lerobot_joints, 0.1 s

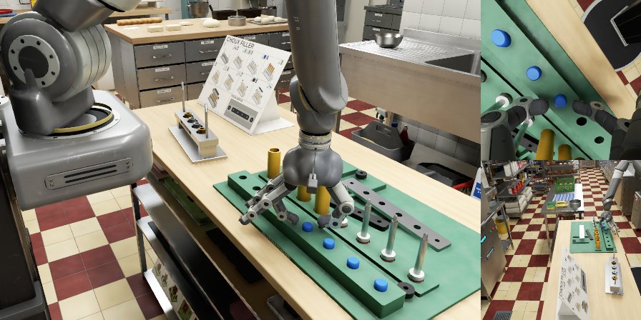R joints 38 41 24 127 -53 25 -119, 455 -117 892, 0 0 -100, -73 68 0, 36, tips 0 -31 158, 30 125 157, 0 28 160, -30 124 157. Torso joints 869. Base. Camera -19 -650 1375, 46 78 -44, 86 -51 0
{"j1.pos": 38.0, "j2.pos": 40.6, "j3.pos": 23.6, "j4.pos": 126.7, "j5.pos": -52.5, "j6.pos": 24.6, "j7.pos": -118.5, "grip.pos": 24, "thumb_x.pos": 0.0, "thumb_y.pos": -30.9, "thumb_z.pos": 157.7, "index_x.pos": 30.3, "index_y.pos": 124.7, "index_z.pos": 156.9, "middle_x.pos": 0.0, "middle_y.pos": 28.3, "middle_z.pos": 160.1, "ring_x.pos": -30.3, "ring_y.pos": 124.5, "ring_z.pos": 157.2, "t1.pos": 869.4, "forward.pos": 0.0, "left.pos": 0.0, "turn_left.pos": 0.0}

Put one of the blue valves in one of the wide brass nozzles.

{"j1.pos": 36.8, "j2.pos": 41.5, "j3.pos": 22.3, "j4.pos": 126.6, "j5.pos": -53.3, "j6.pos": 23.2, "j7.pos": -117.1, "grip.pos": 23, "thumb_x.pos": 0.0, "thumb_y.pos": -31.6, "thumb_z.pos": 157.8, "index_x.pos": 30.3, "index_y.pos": 125.4, "index_z.pos": 156.8, "middle_x.pos": 0.0, "middle_y.pos": 28.1, "middle_z.pos": 160.2, "ring_x.pos": -30.3, "ring_y.pos": 124.9, "ring_z.pos": 157.4, "t1.pos": 869.4, "forward.pos": 0.0, "left.pos": 0.0, "turn_left.pos": 0.0}
